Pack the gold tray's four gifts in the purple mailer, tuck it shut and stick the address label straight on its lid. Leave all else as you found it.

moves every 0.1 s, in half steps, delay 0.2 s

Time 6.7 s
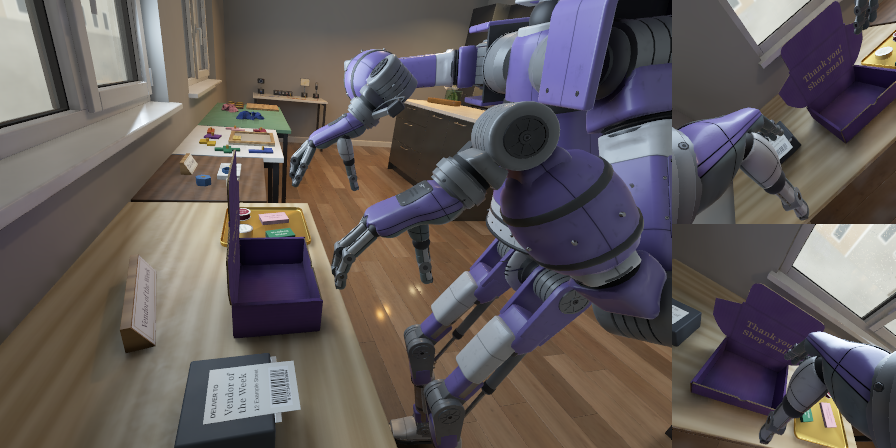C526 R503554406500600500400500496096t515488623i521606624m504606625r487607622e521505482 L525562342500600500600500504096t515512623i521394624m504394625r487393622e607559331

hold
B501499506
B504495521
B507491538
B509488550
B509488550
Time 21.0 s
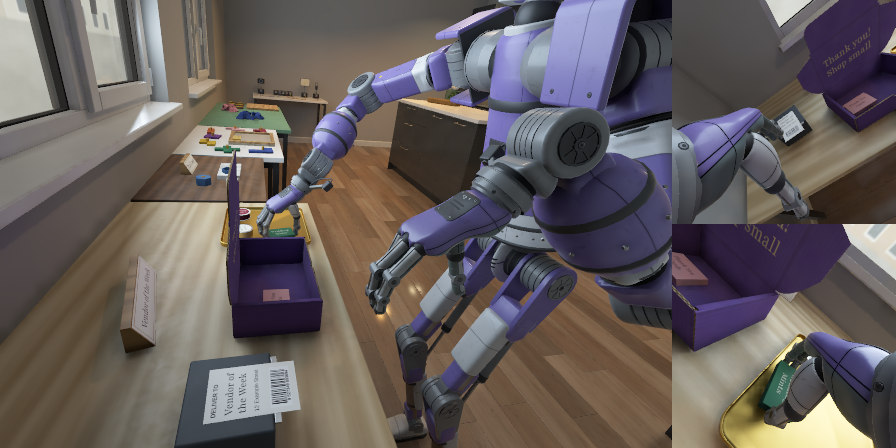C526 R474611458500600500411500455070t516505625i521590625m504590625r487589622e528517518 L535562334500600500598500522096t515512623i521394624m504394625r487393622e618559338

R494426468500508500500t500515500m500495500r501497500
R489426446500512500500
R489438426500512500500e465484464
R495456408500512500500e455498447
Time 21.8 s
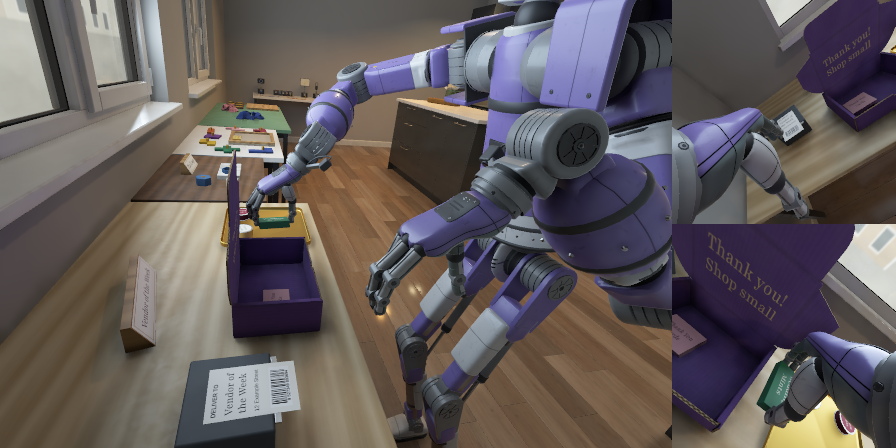C526 R473590433501600500405501469070t516505625i521589625m504589625r488586622e518510509 L535562334500600500598500522096t515512623i521394624m504394625r487393622e618559338

R519506400500512500500e477528410
R517506424500508500500e485522428
R511504448e493514452
R504502476
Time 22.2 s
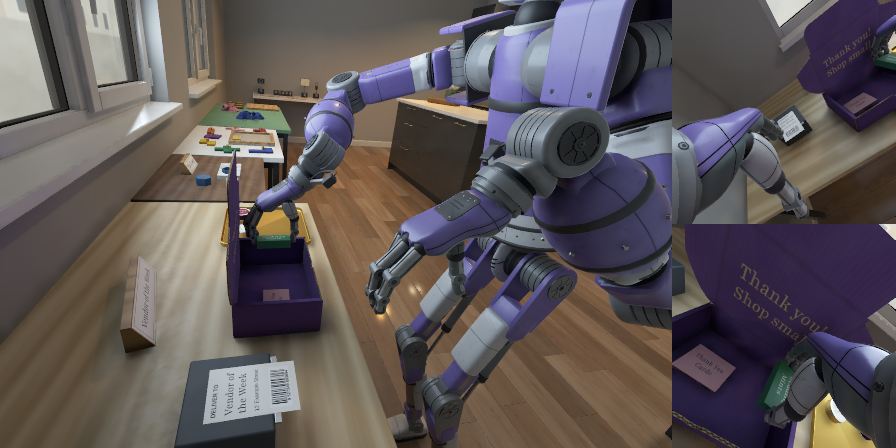C526 R477592410501600500402501478070t516505625i521589625m504590625r488586622e511518486 L535562334500600500598500522096t515512623i521394624m504394625r487393622e618559338

hold
hold
hold
R500514500
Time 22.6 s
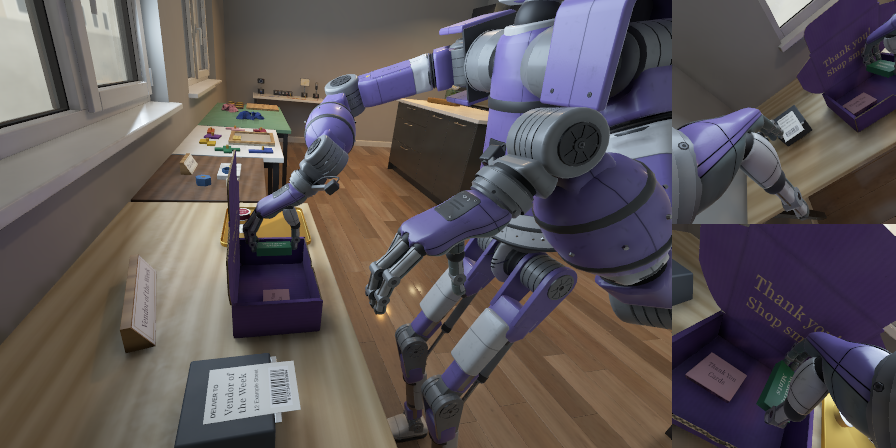C526 R478592407500600500402500478070t516505625i521589625m504590625r488586622e511519484 L535562334500600500598500521096t515512623i521394624m504394625r487393622e618559338

R500534500
R500556500
R500572500e512534482
R502570500e512532480
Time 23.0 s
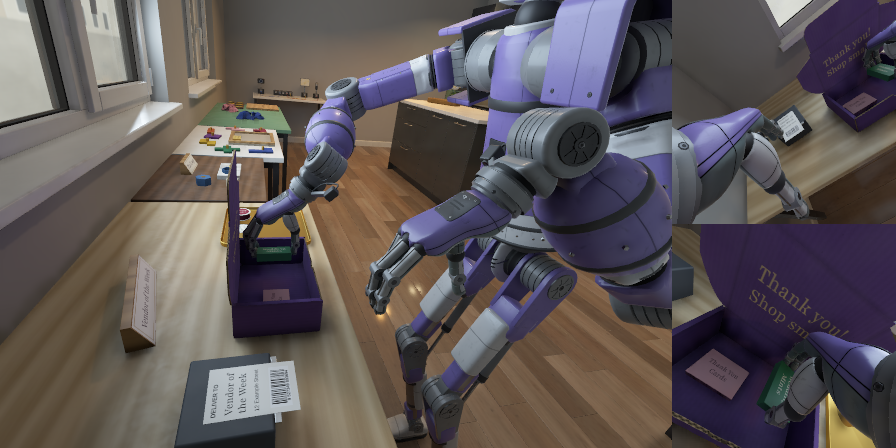C526 R478597407500600500402500478070t516505625i521589625m504589625r488586622e512520483 L535562334500600500598500522096t515512623i521394624m504394625r487393622e618559338

R500556500e512528484
R500534500e508518490
R500520500
R500512502500502500500
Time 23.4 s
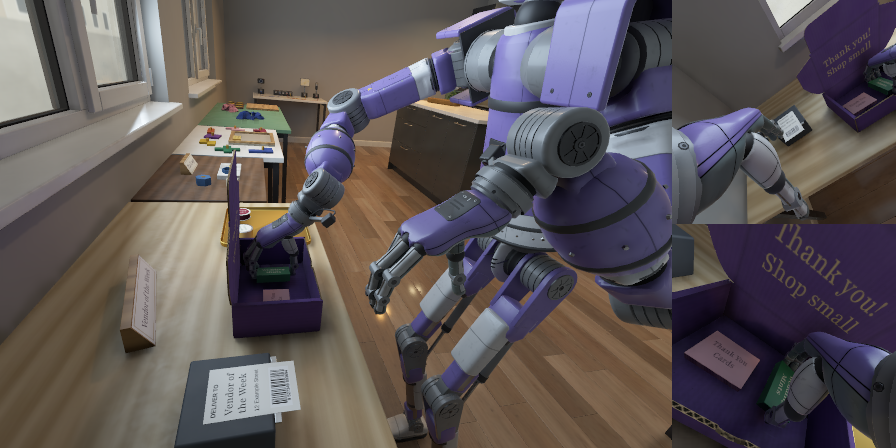C526 R477611407500600500402500478070t516505625i521589625m504589625r488586621e514528479 L535562334500600500598500522096t515512623i521394624m504394625r487393622e618559338

hold
hold
hold
Rt499512500i499494500m500497500r500498500
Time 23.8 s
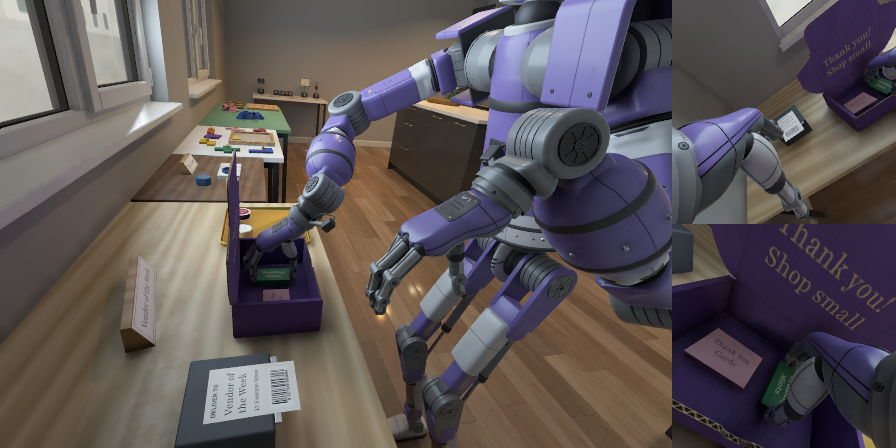C526 R477612406500600500402500478070t517504625i521589625m504589625r488588621e515529478 L535562334500600500598500522096t515512623i521394624m504394625r487393622e618559338

R500500504t500504500i500498500m500499500r500499500
R500496502t500499500i500501500m500501500r500501500
R500488502t500499500i500501500m500501500r500501500
R502470504t500499500i500502500m500502500r500502500
R502452506t500498500i500502500m500503500r500503500
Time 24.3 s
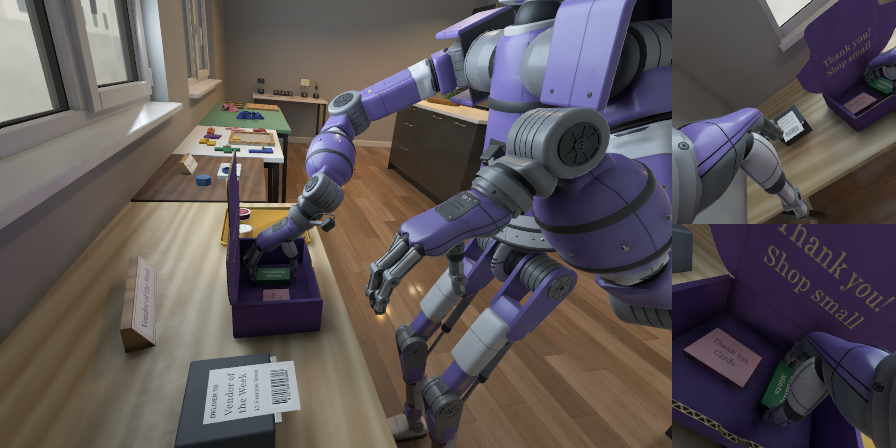C526 R478611407500600500402500479073t517502624i521590625m504590625r488589621e514528479 L535562334500600500598500521096t515512623i521394624m504394625r487393622e618559338

R500432514t500495500i500506500m500506500r500507500
R500422526500502500500t499495500i500506500m500506500r500508500e487454540
R495430546498510500500i500504500r500505500e493456552
R491452562496518500500e505470558
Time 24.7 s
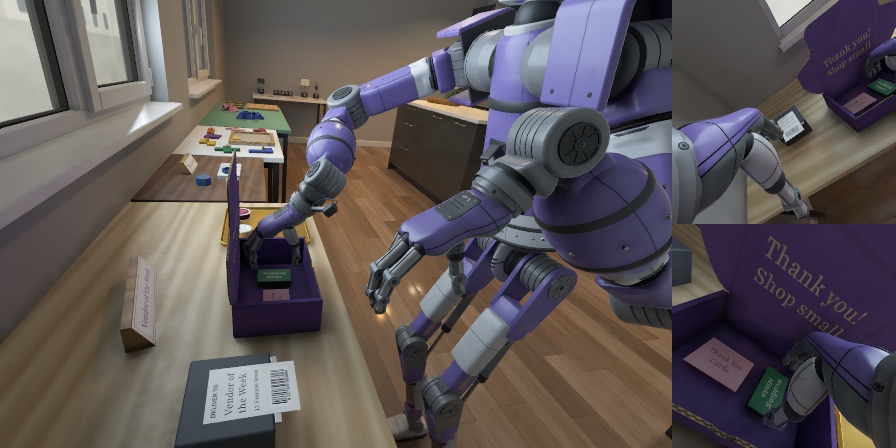C526 R478600409500600500402500479082t516499624i521595625m504595625r488594621e512521486 L535562334500600500598500521096t515512623i521394624m504394625r487393622e618559338

R485474578492524500500e517482566
R479490592492530500500t499500500e525490568
R479500600492536500500e529494568
R475502594490536502500e529494560
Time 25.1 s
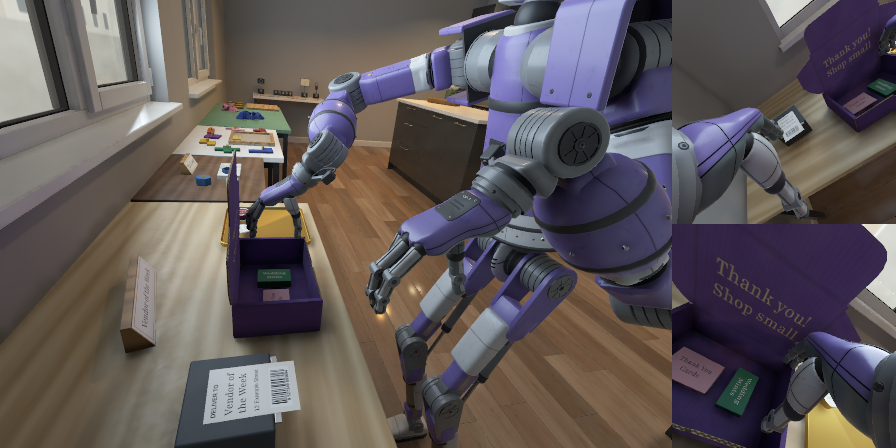C526 R476590421499600496400498490086t516496624i521598625m504597625r488598621e514517496 L535562334500600500598500521096t515512623i521394624m504394625r487393622e618559338

R465506585490534502500e525496546
R453512577492534502500e518500528
R439522565492534502500e508506508
R429526553490534502500e500510490
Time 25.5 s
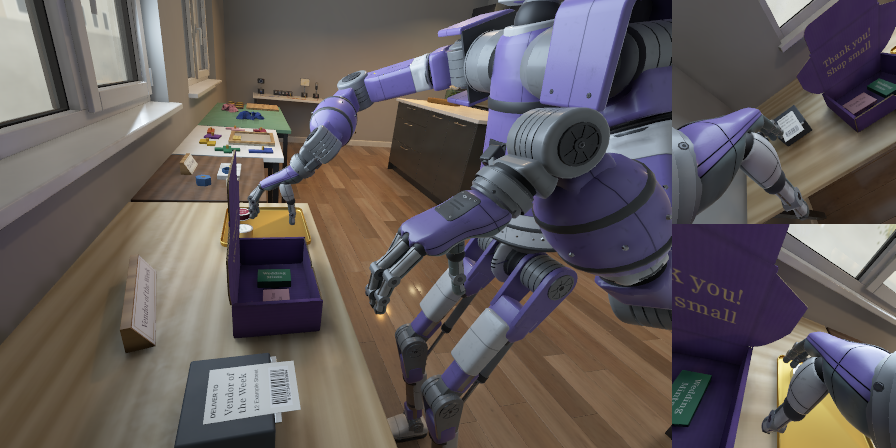C526 R470591441496599490401498517086t515496624i521598625m504597625r488598621e520516509 L535562334500600500598500521096t515512623i521394624m504394625r487393622e618559338

R425530549490534502500e494514480
R429526543492532502500
R445524535494526500500
R462514521496516502500
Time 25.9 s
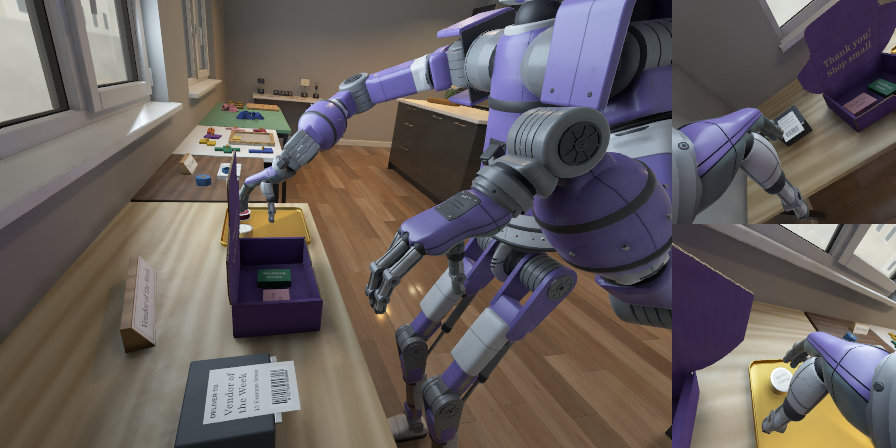C526 R455596454492598484409499542086t515496624i521598625m504597625r488598621e521517508 L535562334500600500598500522096t515512623i521394624m504394625r487393622e618558338

R482506510498508502500
hold
hold
R500500500
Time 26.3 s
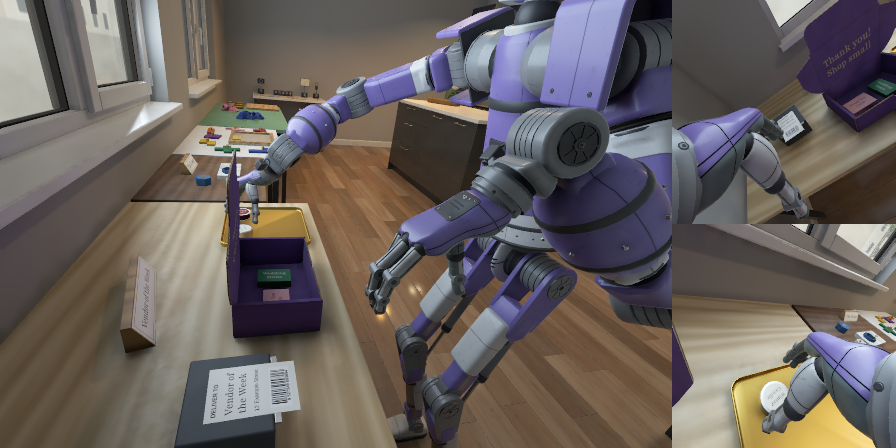C526 R446599459489598482416501554086t515497624i521598625m504597625r488598621e519520504 L535562334500600500598500522096t515512623i521394624m504394625r487393622e618559338

hold
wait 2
R500516498t500505500i500494500m500495500r500495500
R500532498
R500546498t500504500i500494500m500495500r500495500
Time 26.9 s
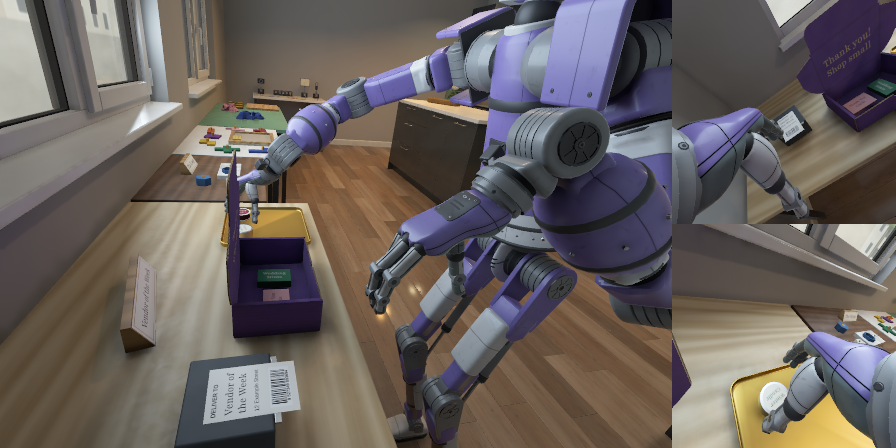C526 R446600459489598482416500554086t515497624i521597625m504597625r488597621e519520504 L535562334500600500598500521096t515512623i521394624m504394625r487393622e618559338

R500550500t500504500i500494500m500495500r500495500
R500540500t500504500i500494500m500495500r500495500
R500528500t500504500i500494500m500495500r500495500
Rt500504500i500494500m500495500r500495500
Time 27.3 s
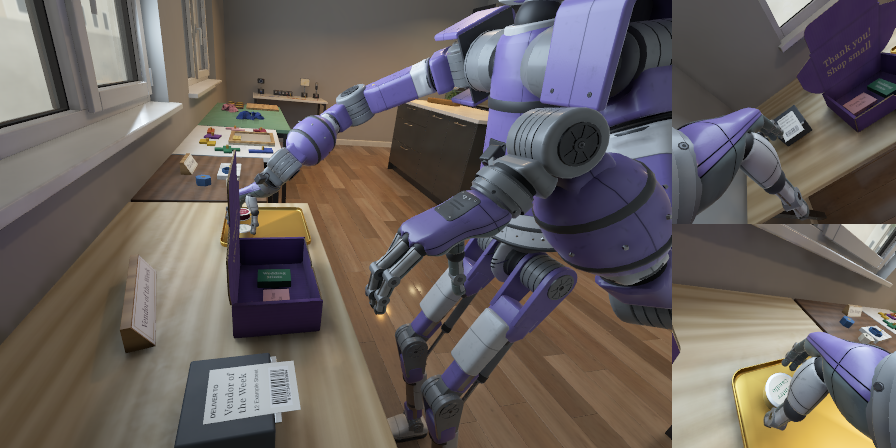C526 R446610459489598482416500554070t515504625i521587625m504589625r488589621e520526499 L535562334500600500598500522096t515512623i521394624m504394625r487393622e618559338

R500504500t500504500i500494500m500495500r500495500
R500500500t500504500i500495500m500495500r500495500
Rt500504500i500495500m500495500r500495500
Rt500504500i500495500m500495500r500495500
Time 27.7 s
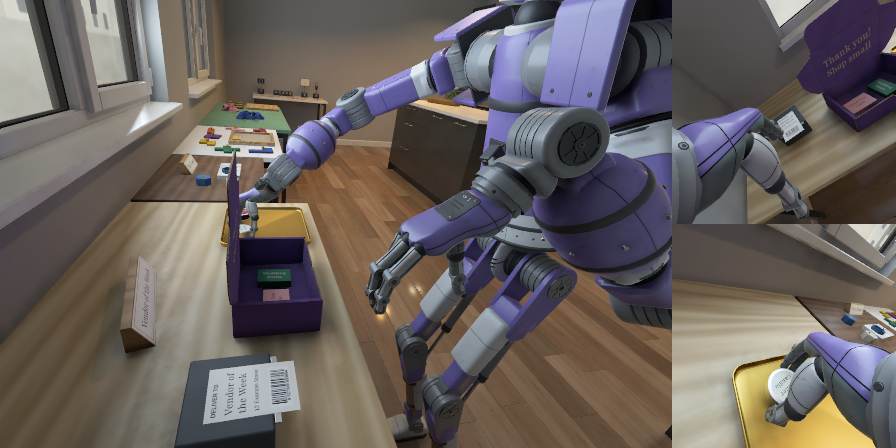C526 R446612459489598482416500554060t515508625i521581625m504584625r488584621e520527499 L535562334500600500598500521096t515512623i521394624m504394625r487393622e618558338

Rt500504500i500495500m500495500r500495500
Rt500499500i500500501m500495500r500495500
Rt500501500i500499500m499500500r500494500
Rt500509499i500496499m500499499
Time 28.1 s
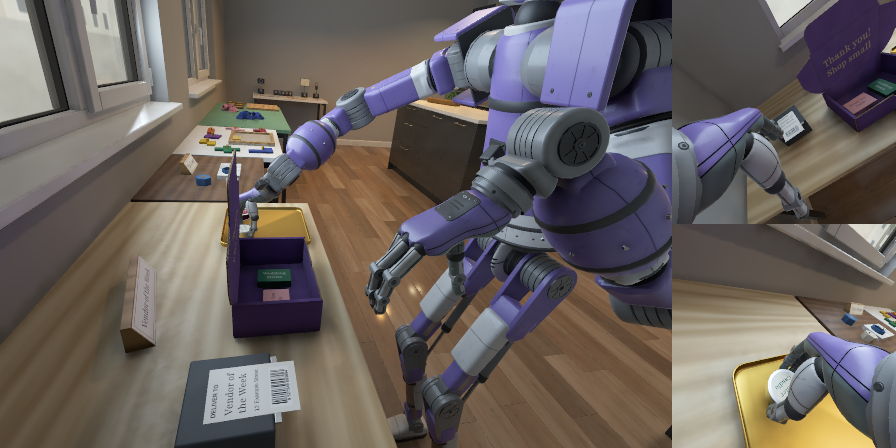C526 R446612459489598482416500554052t515511625i521576625m504578625r488577621e520527499 L535562334500600500598500522096t515512623i521394624m504394625r487393622e618559338

Rt501518498i500491498m500497499
Rt501522497i500489498m501494499
Rt501520497
Rt501520497i499487498m500491499r500498500
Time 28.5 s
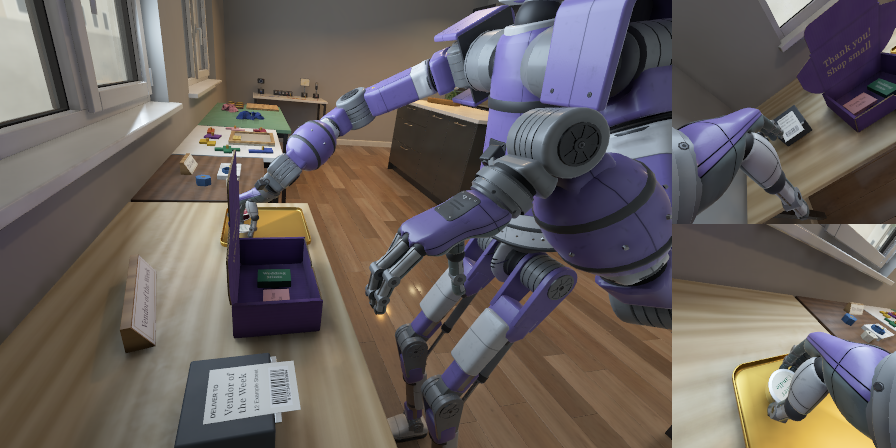C526 R446612459489598482416500554049t515513624i521575625m504578625r488572621e520527499 L535562334500600500598500522096t515512623i521394624m504394625r487393622e618559338

R500496500m500491498
R502482498t501520497e494486508
R506466496500498500500t501521497r500498500
R520448490500490500500
